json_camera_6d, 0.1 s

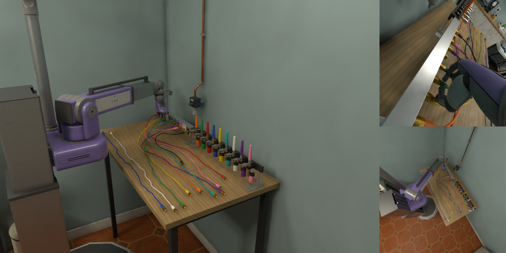R -167 -34 1929, -11 84 52, 39 52 -76, 0, tips 17 33 104, 19 61 104, 7 33 71, -8 29 65, -17 30 57. Base. Camera 742, 0 -93 -36
{"arm": {"position": [-0.167, -0.034, 1.929], "rotation": [0.915, -0.123, 0.385, 0.389, 0.521, -0.760], "gripper": 0.000, "thumb": [0.017, 0.033, 0.104], "index": [0.019, 0.061, 0.104], "middle": [0.007, 0.033, 0.071], "ring": [-0.008, 0.029, 0.065], "little": [-0.017, 0.030, 0.057]}, "base": [0.000, 0.000, 0.000]}

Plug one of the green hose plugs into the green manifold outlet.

{"arm": {"position": [-0.174, -0.049, 1.916], "rotation": [0.908, -0.128, 0.400, 0.404, 0.525, -0.749], "gripper": 0.007, "thumb": [0.017, 0.029, 0.104], "index": [0.017, 0.068, 0.106], "middle": [0.007, 0.035, 0.080], "ring": [-0.008, 0.030, 0.074], "little": [-0.017, 0.030, 0.063]}, "base": [0.000, 0.000, 0.000]}
